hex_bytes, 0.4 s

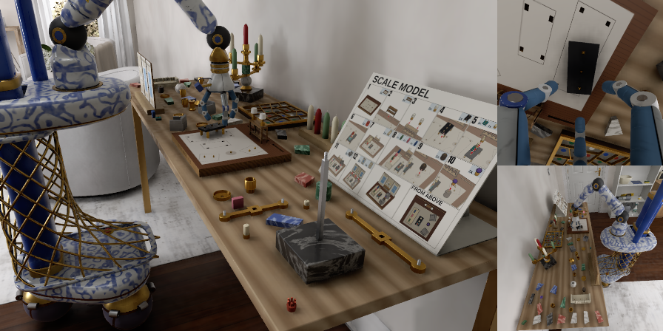R -90 393 1291, 1 100 -1, -27 2 96, 76, tips 0 -46 147, 40 23 147, -40 23 146. Base. Camera 1231, 0 40 92, 100 0 0

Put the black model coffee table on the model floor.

9087B77127F87EE526763800800800800800800800800800800800800
